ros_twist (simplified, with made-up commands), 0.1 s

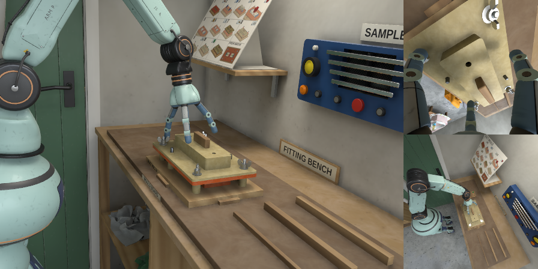R 448 -40 133, 13 -22 -97, 52 -82 25, 142, tips 0 -88 144, 71 41 147, -71 41 147. Base. Camera -25 -1071 475, 43 86 -29, 90 -43 6

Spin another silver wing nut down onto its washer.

twist: {linear: {x: -0.065, y: -0.049, z: -0.001}, angular: {x: 0.00, y: 0.00, z: 0.00}}
gripper: {position: 0.142}
thumb: {thumb_x: 0.000, thumb_y: 0.000, thumb_z: 0.000}
index: {index_x: 0.000, index_y: 0.000, index_z: 0.000}
middle: {middle_x: 0.000, middle_y: 0.000, middle_z: 0.000}
cmd_vel: {linear: {x: 0.000, y: 0.000}, angular: {z: 0.00}}
